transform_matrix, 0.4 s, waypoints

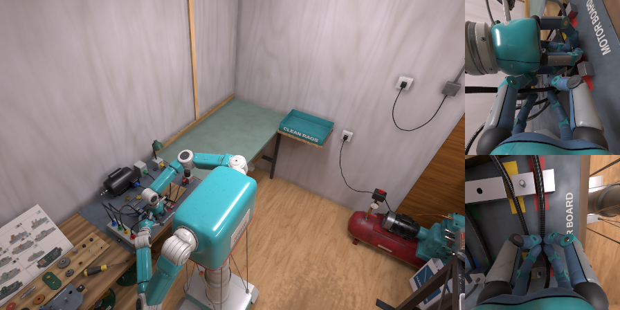R 403 12 877, -3 -18 -98, -57 81 -13, 8, tips 0 -11 122, 11 0 122, 0 11 122, -11 0 121. L 420 85 936, 60 -75 -28, -76 -41 -51, 27, tips 0 20 123, 19 0 123, 0 -20 123, -20 0 123. Base. Camera -421 681 2226, 35 -67 -65, -87 -49 4
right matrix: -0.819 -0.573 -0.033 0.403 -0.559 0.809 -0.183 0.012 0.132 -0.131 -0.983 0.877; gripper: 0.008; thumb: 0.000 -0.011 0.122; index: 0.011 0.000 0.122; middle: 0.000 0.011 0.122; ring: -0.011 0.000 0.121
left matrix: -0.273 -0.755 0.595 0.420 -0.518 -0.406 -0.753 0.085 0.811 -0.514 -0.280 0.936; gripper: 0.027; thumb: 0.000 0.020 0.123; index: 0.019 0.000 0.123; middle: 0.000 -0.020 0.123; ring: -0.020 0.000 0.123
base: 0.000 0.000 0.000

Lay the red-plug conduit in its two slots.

right matrix: -0.819 -0.573 -0.027 0.403 -0.559 0.807 -0.190 0.012 0.131 -0.141 -0.981 0.877; gripper: 0.000; thumb: 0.000 -0.002 0.117; index: 0.000 0.000 0.115; middle: 0.000 -0.003 0.115; ring: 0.001 0.000 0.115
left matrix: -0.268 -0.758 0.594 0.420 -0.512 -0.410 -0.754 0.085 0.816 -0.507 -0.278 0.936; gripper: 0.019; thumb: 0.000 0.016 0.123; index: 0.016 0.000 0.123; middle: 0.000 -0.016 0.123; ring: -0.015 0.000 0.123
